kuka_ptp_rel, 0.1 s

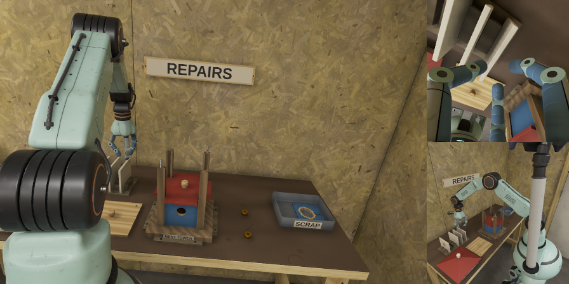R joints -12 43 78 -3 52 102, 570 122 160, 0 -1 -100, 2 -100 1, 34, tips 0 -25 147, 22 12 146, -22 13 147. Torso joints 280. Base. Camera -339 -224 610, 93 -1 -37, 3 -100 9

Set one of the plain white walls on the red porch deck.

PTP_REL {A1 -0.07, A2 0.72, A3 -0.29, A4 -0.19, A5 -0.30, A6 0.39}
GRIP(34.5)
